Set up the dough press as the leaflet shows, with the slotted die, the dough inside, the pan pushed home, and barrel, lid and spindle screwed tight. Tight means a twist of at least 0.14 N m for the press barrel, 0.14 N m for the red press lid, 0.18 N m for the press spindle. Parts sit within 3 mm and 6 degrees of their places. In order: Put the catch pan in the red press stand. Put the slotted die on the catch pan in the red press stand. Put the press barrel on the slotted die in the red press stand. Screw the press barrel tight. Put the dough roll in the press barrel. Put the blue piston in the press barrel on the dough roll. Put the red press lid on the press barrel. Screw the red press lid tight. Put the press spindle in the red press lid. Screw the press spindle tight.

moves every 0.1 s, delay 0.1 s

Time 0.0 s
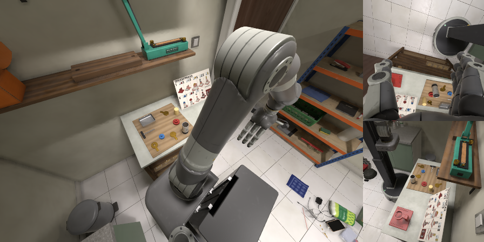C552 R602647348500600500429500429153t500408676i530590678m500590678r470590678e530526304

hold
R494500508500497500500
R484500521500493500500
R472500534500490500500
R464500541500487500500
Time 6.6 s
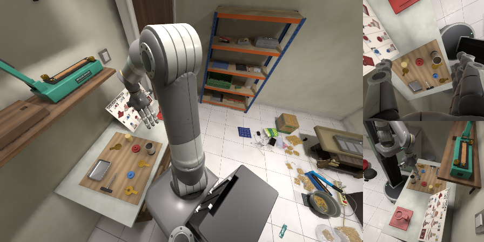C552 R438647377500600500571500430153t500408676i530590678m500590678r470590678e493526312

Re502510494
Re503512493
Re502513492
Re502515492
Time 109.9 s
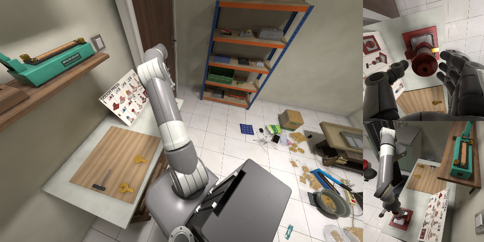C552 R464652450500600500592500462076t500450676i530548678m500549678r470548677e474561353

R500500498500456500500
R500500499500456500500r500500501
R500499499500457500500
R500499499500459500500
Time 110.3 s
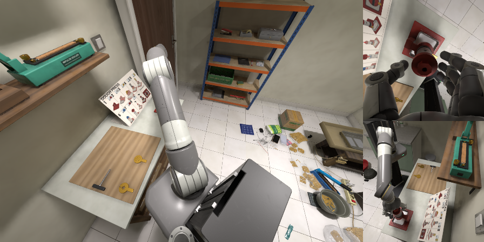C552 R464652449500600500598500521076t500450676i530548678m500549678r470549678e478560354

R501500499500462500500
R500500499499469500500
R500500499499476500500
R500500500500487500500
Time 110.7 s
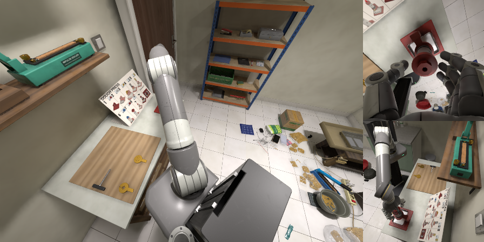C552 R464652449500600500571500571076t500450676i530548678m500549678r470549678e482559354

hold
R501500500500500500500
hold
Rt500504500i500496500m500496500r500496500
R500500500500501500500t500512500i500488500m500488500r500488500
Rm500488500r500488500
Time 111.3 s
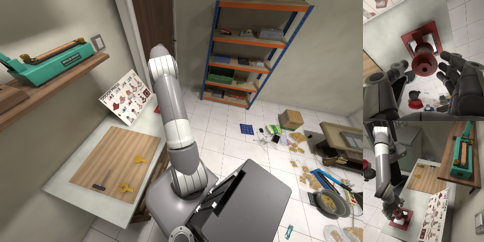C552 R464652449500600500568500573075t500450676i530548678m500548678r470548678e482559354

R500500500500501500500t500512500i500488500m500493500r500488500
R499500499t500501500i500501500m500499500r500500499
R499500499500502500500t500510498i500498500m500493499r500497499
R500500500500504500500t500521494i500493498m500485497r500492497
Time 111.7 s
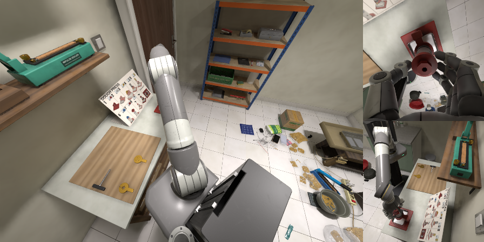C552 R464652449500600500569500572062t500459676i530536678m500544679r470536678e482559354

R500500500500512500500t500529491i500486497m500480496r500486497
R500500501500521500500m500480496
R500500501500533500500t500530490i500487497m500475495r500489498e496501500
R500500502500543500500
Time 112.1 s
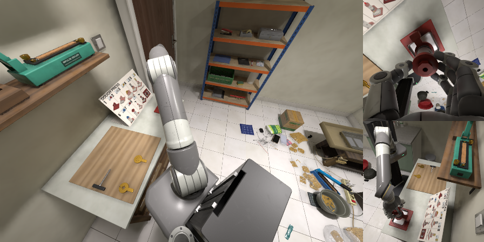C552 R464652449500600500585500553059t500462675i530532677m500544678r470531676e480559354

R500500502500547500500
R500500502500546500500m500475495
R501500501500542500500
R501500501501536500500
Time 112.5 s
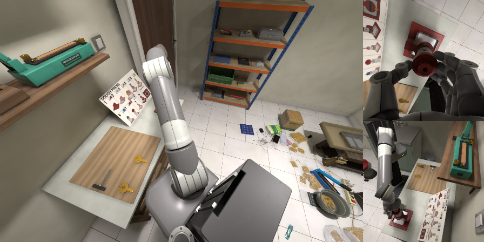C552 R464652449500600500600500494059t500462675i530532677m500544678r470530677e477561354

R501500501501529500500
R501499501500523500500
R501499499500518501500i500493498r500488497
R500500498500514500500i500495499r500485497
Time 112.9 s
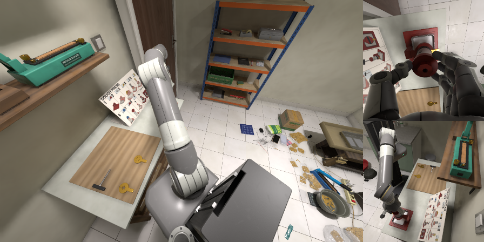C552 R464652450500600500587500451059t500462675i530528676m500544678r470533677e473562353

R500500497500510500500
Ri500498500r500483496
R498500496
hold
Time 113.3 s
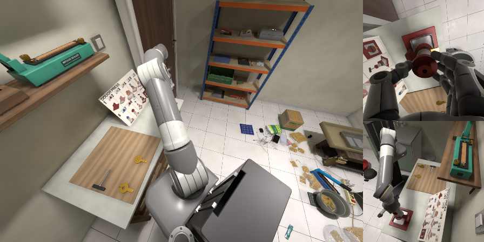C552 R464652450500600501581500441058t500462675i530525676m500543678r470535678e473562353

Rt500525493i500500499m500478495r500489497
Rt500518498i500512503m500485499r500498501
Rt500494507i500548505m500507505r500534504
Rt500464507i500573497m500530504r500569493
Rt500449501i500576484m500539500r500582479
Rt500456496i500552480m500539495r500553481
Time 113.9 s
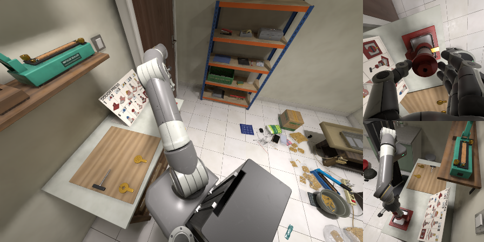C552 R464652450500600501580500440074t500455681i530566683m500552683r470564682e473562353

Rt500473494m500522495r500524487
Rt500486495i500514490m500511497r500511492
Rt500491497i500510492r500508494
R500498500t500500498i500507494m500497500
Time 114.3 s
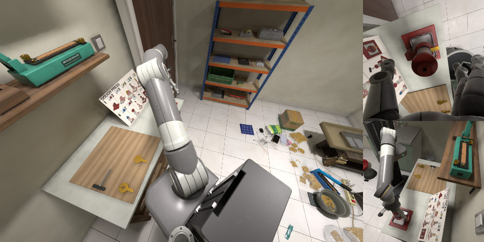C552 R464652450500600500580500439153t500411678i530618663m500589679r470619662e473562353

R500490500t500511499m500488500
R500481500
R499479498500499500500t500509498m500490499
R497483494499498500500t500508499m500490499
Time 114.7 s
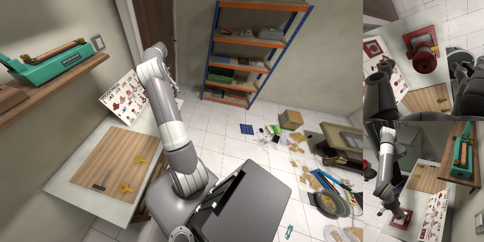C552 R464647450500600501580500439137t500419677i530624657m500579679r470623659e473560352

R489489481500494500500t500507500m500489500
R481495465500489500500t500507500m500488500
R474500450500484500500t500507500m500488500
R470506444500481499500t500507500m500489500
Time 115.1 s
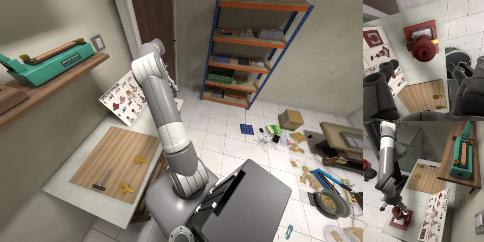C552 R458643438499600501587501450116t500426676i530625657m500566678r470623659e471549340

R468509442499478499500t500507500m500495500
R468510442499475499500t500508499m500496500e503476466
R469512442499470500500t500509499
R470513442499467500500t500501500
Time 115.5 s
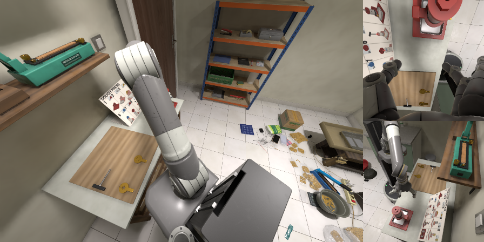C552 R446646416500600501598500479103t500433676i530625657m500558678r470623659e471540327

R469514443499463500500t500505501i500497503m500486500r500500499
R469514444499460500500t500501500i500501500m500499500r500502498
R472514447499459500500t500505500m500502500
R473514449500459500500i500501499r500503497
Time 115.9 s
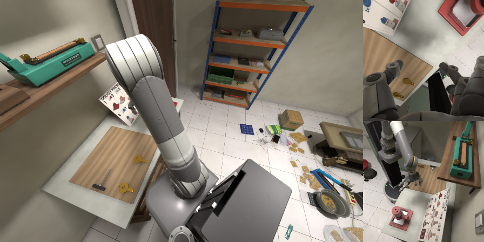C552 R431653387500600500590500543090t500438676i530625657m500551678r470620661e474532314

R474514451500459500500r500505496
R474513452499459500500m500501500
R475513454499458500500
R475514454500458500500i500502498
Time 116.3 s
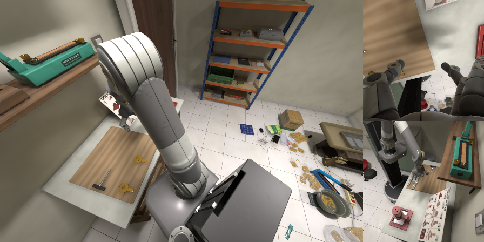C552 R420659368500600500553500585093t500440676i530623658m500556678r470622660e474530310

R474514452500459500500
R474514451499459500500
R473516449499459500500
R472517448500459500500i500503497
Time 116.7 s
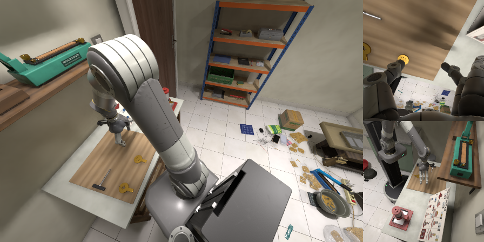C552 R408666344500600500483500598093t500441676i530623659m500556678r470623658e470531306

R470517445500461500500
R470517444499464500500
R470518443499467500500
R470518444500471501500
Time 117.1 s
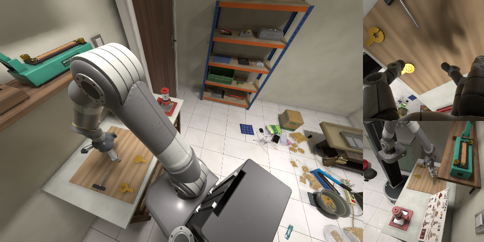C552 R395674320501600500431501572093t500441676i530622659m500556678r470623658e460535304

R469518443500475501500
R470517445499479500500e472517493
R473516450499482501500e474517492
R477514457500486501500e477515489
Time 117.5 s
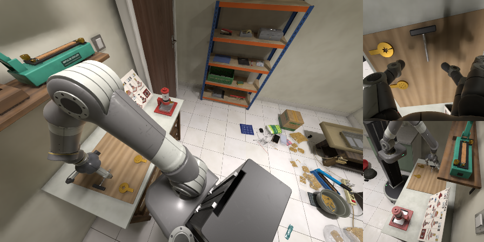C552 R381682295501600500409501541093t500441676i530622659m500556678r470623658e448542300

R483509468500490501500
R489506480500494501500
R495502491
hold
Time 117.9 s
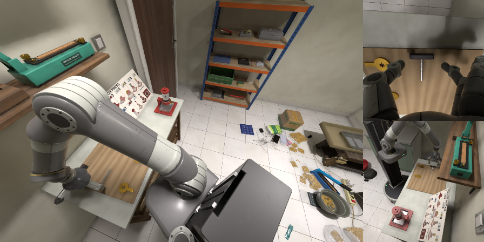C552 R375686282500600501404500528093t500441676i530622659m500556678r470623658e442546296

R500499500499500500500
hold
hold
hold
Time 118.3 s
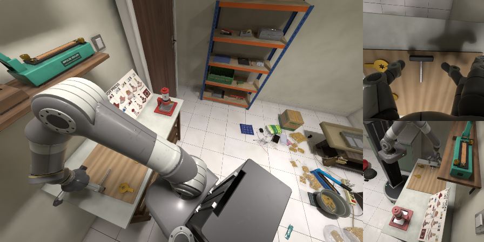C552 R374685282500600500404500528093t500441676i530622659m500556678r470623658e442546297

hold
R500501501
hold
hold
hold
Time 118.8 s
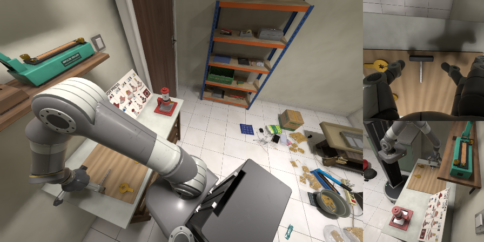C552 R374686282500600500404500528093t500441676i530622659m500556678r470623658e442546297

R501509501500499500500
R502518501
R502521501
R501518500
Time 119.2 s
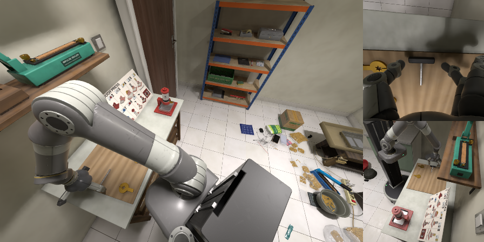C552 R375691282501600500404501527093t500441676i530622659m500556678r470623658e440548297

R501514500
R500511500
R500506500
hold
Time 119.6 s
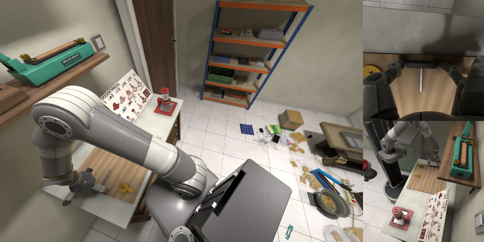C552 R375697283501600500404501528092t500441676i530622659m500556678r470623658e436551297

hold
Rt500508500i500502498m500491500r500501499
Rt500501500m500498500
Rt500504500i500501499m500492500r500499500
Rt500509499i500498502m500485499r500496503
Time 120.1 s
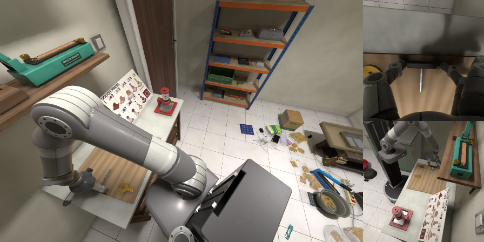C552 R375697283500600500404500527085t500444676i530621660m500552678r470623659e436551297

Rt500513499i500494505m500480498r500493505
Rt500514499i500492506m500481498r500493505
Rt500515499i500491506m500482498r500495503
Ri500494505m500481497r500498501
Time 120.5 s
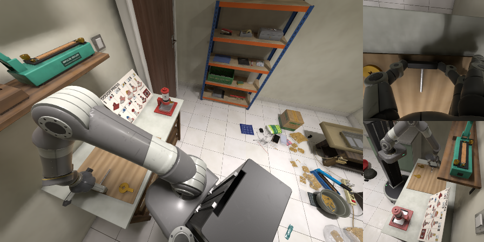C552 R375697283500600500404500527075t500448676i530613666m500546678r470609669e436551297

Ri500498501r500501499
Ri500501499r500503498
Ri500499501
Ri500495503
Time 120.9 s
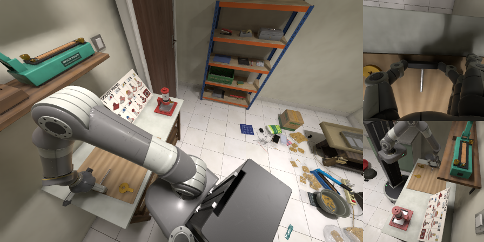C552 R375697283500600500404500527075t500449676i530608670m500546678r470603673e436551297

hold
R500497500i500498501
R500490500i500498501
R503486505
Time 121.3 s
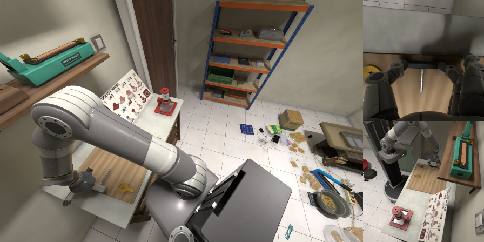C552 R375697283500600500404500527075t500449676i530604673m500546678r470604673e436551297

R508486514
R515485527500501500500i500498501r500503498
R521479539500502500500
R526474545500505500500
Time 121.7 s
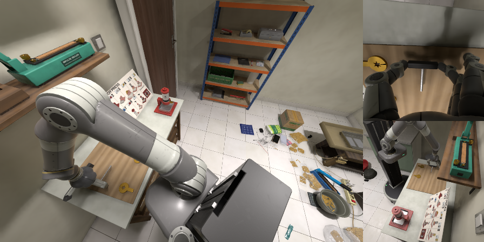C552 R379690289500600500404500528075t500449676i530603673m500546678r470604673e443546300

R527473547500508500500i500498501
R526473547500512499500
R526472547500516499500
R526472547500520499500
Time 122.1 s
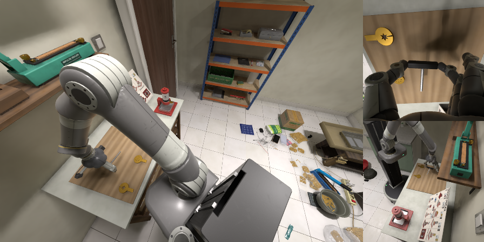C552 R390678309499600500408499539075t500449676i530601674m500546678r470604673e457537306

R526472547500524499500
R526473547500528500500
R526473547499531500500
R526472547498533501500
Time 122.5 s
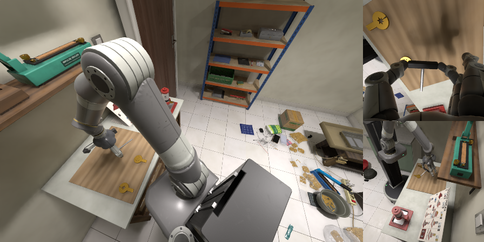C552 R403665333499600500433500574075t500449676i530600674m500546678r470604673e474529306

R526472548498533504500
R527474546497531507500
R527475544497528511500
R526476543498525514500
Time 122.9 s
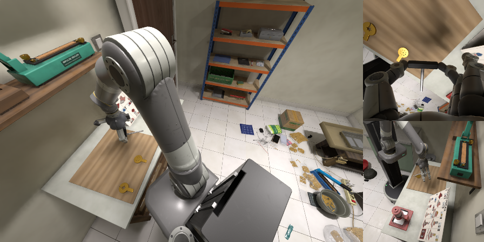C552 R413654351492600497471500596075t500449676i530600674m500546678r470605673e482526305

R525478540498521517500
R524480538499517520500
R524480538501514522500i500498500
R523482535502510523500
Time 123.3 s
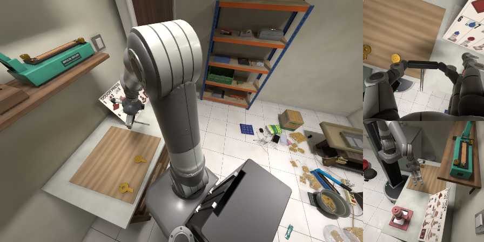C552 R423644369466594501504501600075t500449676i530600674m500546678r470605673e493523301

R522484533503507524500i500498501
R521485533504506524500i500496502
R521485534504504525500
R521485534505503526500
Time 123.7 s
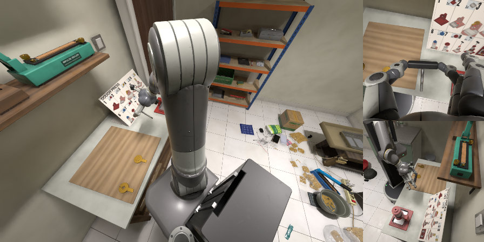C552 R434635387433573511518501598075t500449676i530596676m500546678r470605672e501523305

R522485538506502526500
R524484541506501527500e520518549
R526483545505500527500e526524554
R528483548505500526500
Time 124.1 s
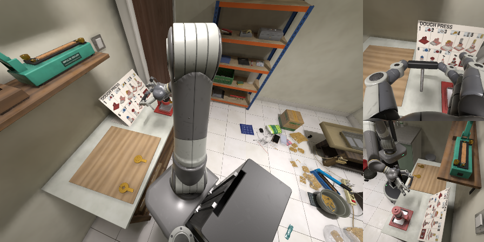C552 R444627404411541518520500598075t500449676i530594677m500546678r470605672e509531324

R527484548504500523500
R527485549503500518500
R527487550503500514500
R527490550502500510500
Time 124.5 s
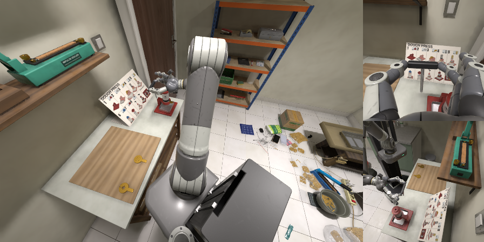C552 R454620424403514520520501598075t500449676i530594677m500546678r470605672e517541339

R525496547501500506500
R521500540
R515503528500501502500
R509505517
